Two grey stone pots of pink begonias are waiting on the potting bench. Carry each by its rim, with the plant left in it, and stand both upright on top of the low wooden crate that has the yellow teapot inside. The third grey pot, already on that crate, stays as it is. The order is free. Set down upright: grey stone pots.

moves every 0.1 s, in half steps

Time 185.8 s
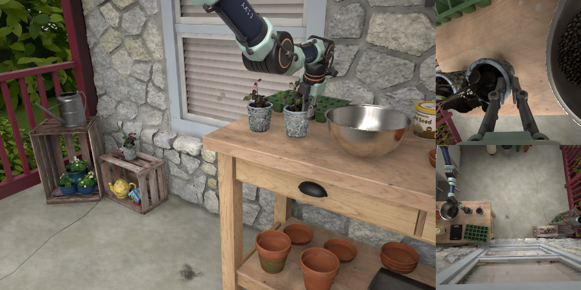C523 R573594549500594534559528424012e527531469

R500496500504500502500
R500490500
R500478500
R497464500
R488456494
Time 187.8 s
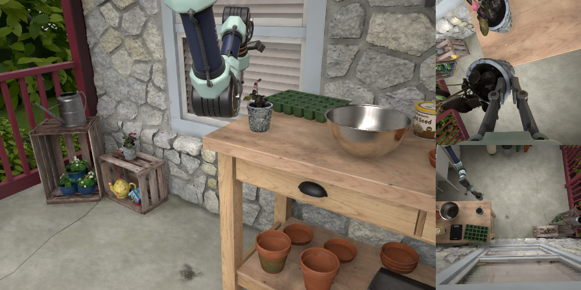C523 R511571541500594535558528424012e496553455

R452490597
R461492598
R465492597504500502500
R471492585
R476492576
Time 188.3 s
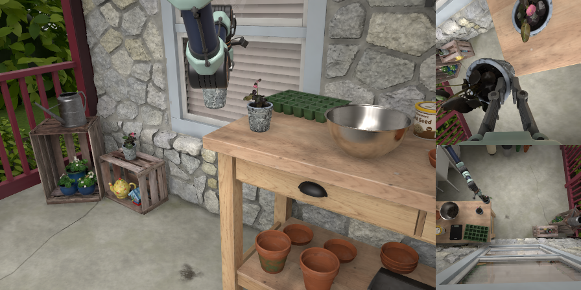C523 R500570565500594535558529424012e492541474

R483494562
R486494547
R491494530
R497494515
hold
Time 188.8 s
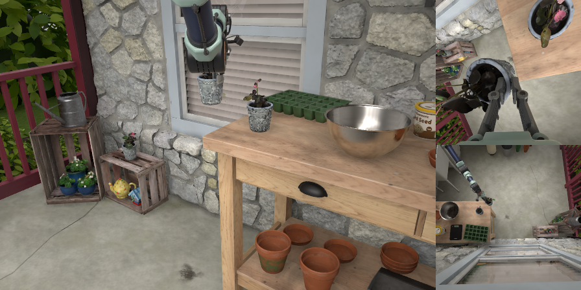C523 R496570576499594535558529424012e491532481

hold
hold
hold
R501496502
R502496503
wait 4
B500503500
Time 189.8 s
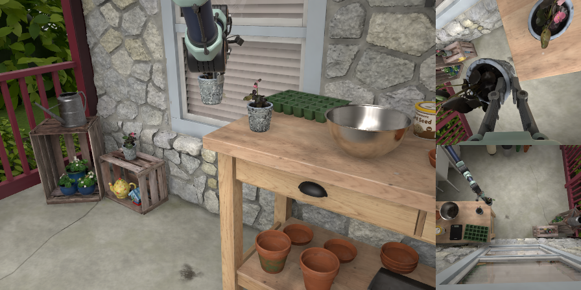C523 R497570576499594535558529424012e491532482

B500507499
B500510498
B500514498
B500517498
B500521498
